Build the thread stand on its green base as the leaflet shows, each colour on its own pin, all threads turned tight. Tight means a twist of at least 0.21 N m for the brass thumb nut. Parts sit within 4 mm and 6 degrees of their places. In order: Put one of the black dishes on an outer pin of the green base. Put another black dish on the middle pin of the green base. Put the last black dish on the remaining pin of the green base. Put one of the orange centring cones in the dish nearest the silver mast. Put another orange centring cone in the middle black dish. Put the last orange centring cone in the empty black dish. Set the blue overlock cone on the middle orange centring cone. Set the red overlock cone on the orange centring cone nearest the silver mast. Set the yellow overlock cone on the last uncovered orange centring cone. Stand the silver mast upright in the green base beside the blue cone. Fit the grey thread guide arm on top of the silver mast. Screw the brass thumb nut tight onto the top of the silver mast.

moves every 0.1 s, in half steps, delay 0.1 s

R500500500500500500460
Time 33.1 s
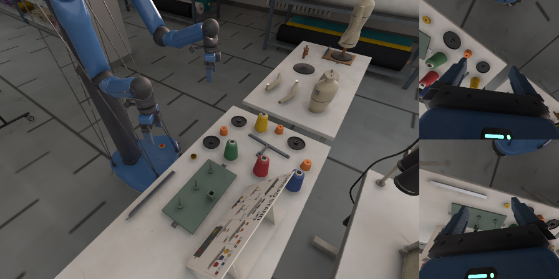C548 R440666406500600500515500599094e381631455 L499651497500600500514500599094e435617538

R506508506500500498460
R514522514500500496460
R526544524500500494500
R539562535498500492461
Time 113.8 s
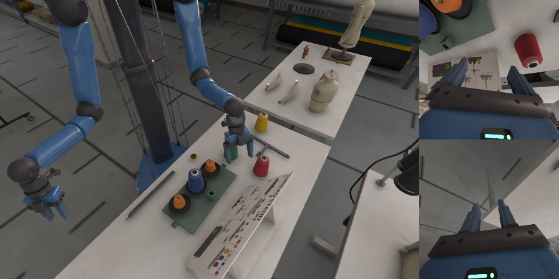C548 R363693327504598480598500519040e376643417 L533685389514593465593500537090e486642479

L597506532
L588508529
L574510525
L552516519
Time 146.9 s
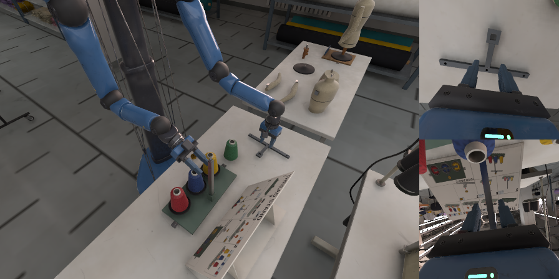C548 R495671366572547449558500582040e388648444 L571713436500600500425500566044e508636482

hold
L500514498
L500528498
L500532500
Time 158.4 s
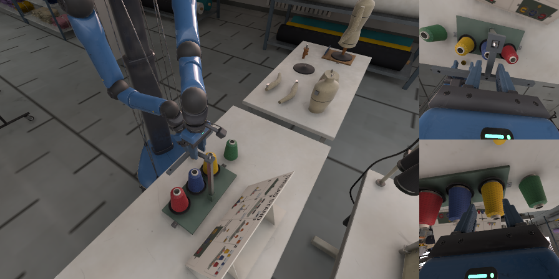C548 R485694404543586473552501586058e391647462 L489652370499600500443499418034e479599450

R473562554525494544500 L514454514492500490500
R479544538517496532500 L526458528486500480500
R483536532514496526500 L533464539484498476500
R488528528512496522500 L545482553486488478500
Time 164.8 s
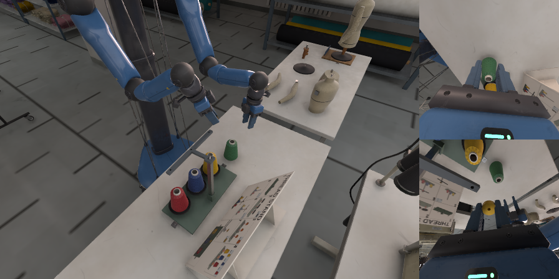C548 R506643404544589511476500597027e423630438 L543680437492600496548500412034e496638498

R516488408483452534500
R502494408477454540500
R493498414473458538500
R491500426473462532500
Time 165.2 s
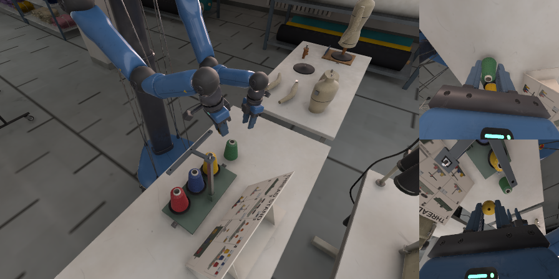C548 R510640384518598512445500583027e439607423 L543680437492600496548500412034e496638498

R493510450480474522500
R496518476488486510500
R498516492
hold
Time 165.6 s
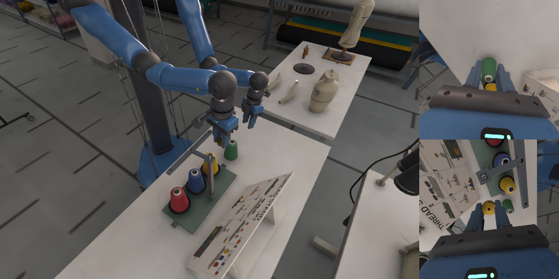C548 R509642373501600501429500570027e445595420 L543680437492600496548500412034e496638498

hold
hold
R484500486
R468500471
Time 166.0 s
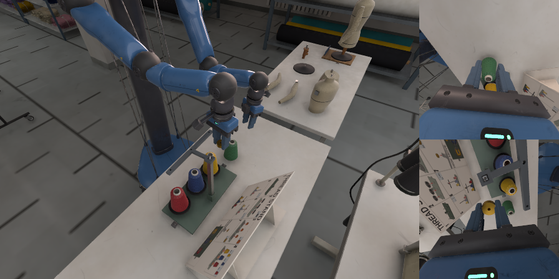C548 R509643372500600500428500570027e445595420 L543680437492600496548500412034e496638498

R461500461
R461502461500500502500
R470506472
R484510488
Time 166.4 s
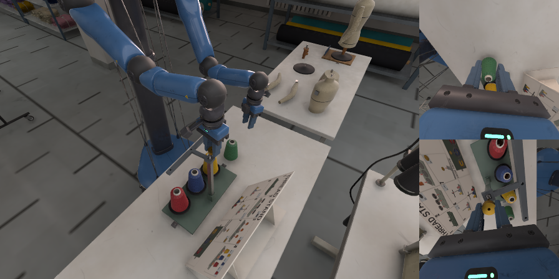C548 R501643364500600500429500570027e441597416 L543680437492600496548500412034e496638498

R494506498
R500500500
hold
hold
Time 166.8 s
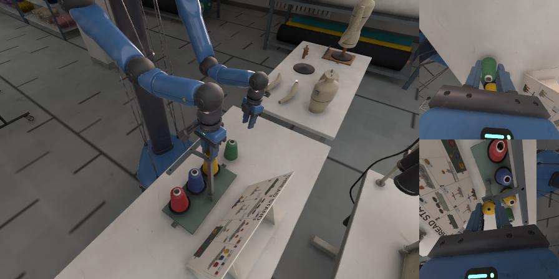C548 R500645363500600500429500570027e440597415 L543680437492600496548500412034e496638498

hold
R498500500
R498502500502500498500
R498506502
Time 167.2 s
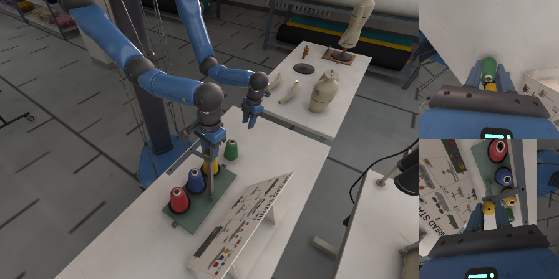C548 R499645363500600500429500570027e440597415 L543680437492600496548500412034e496638498

R500510502
R500510500
R500508500
R500508500
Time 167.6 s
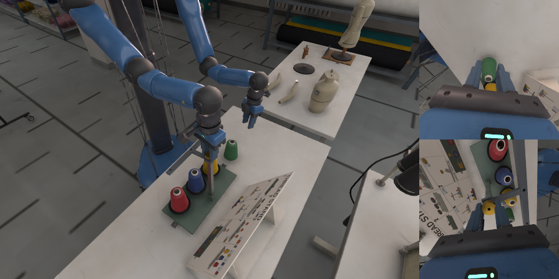C548 R499647363500600501429500570027e440598415 L543680437492600496548500412034e496638498

R500510502
R500510502498500500500
R498508500
R500498500500500500500
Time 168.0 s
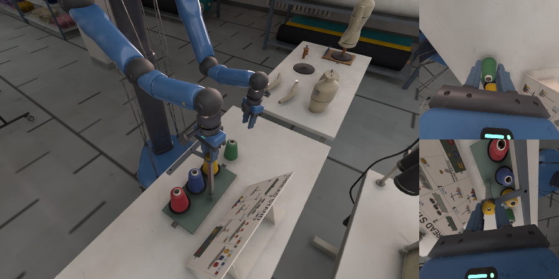C548 R500648363501600500429500570027e440598416 L543680437492600496548500412034e496638498

R500498500
hold
hold
hold
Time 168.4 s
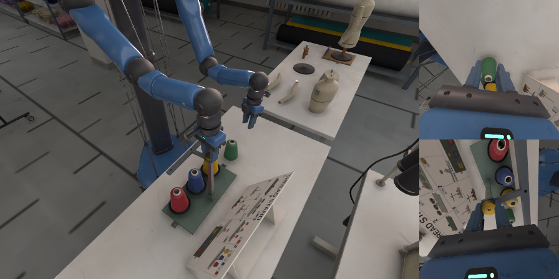C548 R500648363500600500429500570027e440598416 L543680437492600496548500412034e496638498

hold
hold
R498500502
R498500502500502500500
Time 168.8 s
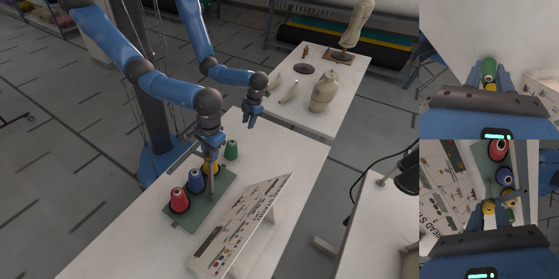C548 R500648363501600500429500570027e440598416 L543680437492600496548500412034e496638498

R500500502500536500500
R500500502500580500500
R498500502502600502500
R498500500502606502500
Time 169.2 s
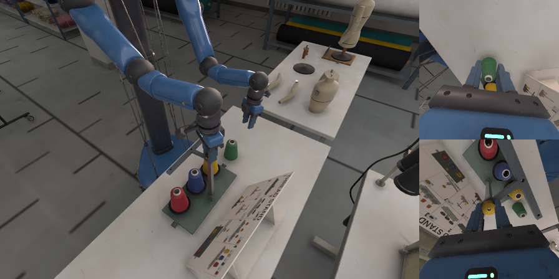C548 R500648363501600500461500592027e440599416 L543680437492600496548500412034e496638498

R498500500502608502500
R498500502502608502500
R498500502502606502500
R498500502502606502500
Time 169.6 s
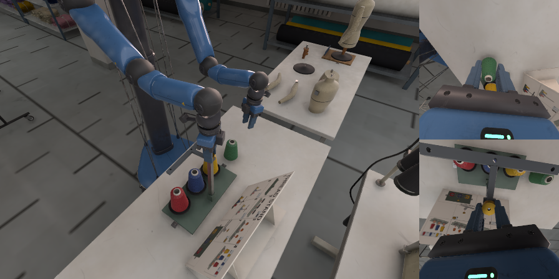C548 R500648363501600500539500592027e439599416 L543680437492600496548500412034e496638498

R498500502502608502500
R498500502502608502500
R498500502502606502500
R498500500500606502500
